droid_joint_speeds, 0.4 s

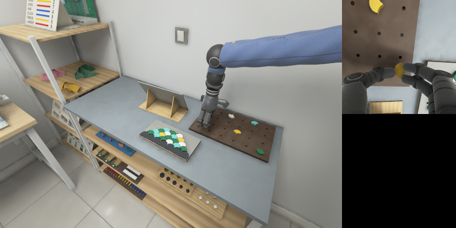R joints 106 25 -115 94 -71 16 4, 806 -94 55, -4 2 -100, -90 44 5, 14, tips 0 -20 159, 15 17 161, -15 17 160. Torso joints 603. Camera 143 7 630, 78 10 -62, 13 -99 0

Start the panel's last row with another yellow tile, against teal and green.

[-0.05, -0.31, 0.10, -0.04, 0.00, 0.00, 0.31, 1.00, 0.000, 0.000, 0.000, 0.000, 0.000, 0.000, 0.000, 0.000, 0.000, 0.000]
